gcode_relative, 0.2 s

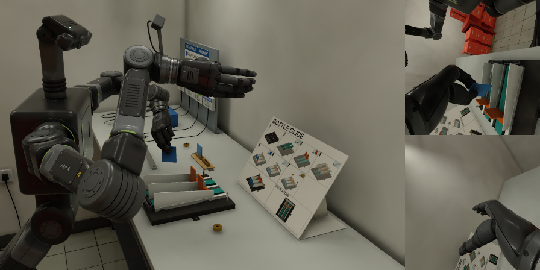R 470 -244 547, 83 54 -11, 54 -84 -8, 96, tips 15 -12 123, 21 106 124, 4 106 125, -13 107 122, -28 104 102. L 332 157 183, 43 -27 -86, 37 92 -10, 0, tips 15 -41 123, 23 -53 125, 6 -53 125, -10 -43 56, -22 -42 51. Base. Camera 275 -1138 721, 13 93 -35, 99 -13 2

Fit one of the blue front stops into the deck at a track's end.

T1 G91 G1 X0.3 Y-0.1 Z-0.1
T2 G91 G1 X-20.2 Y-28.6 Z-5.4 A0.3 B0.3 C-12.9 S0.0
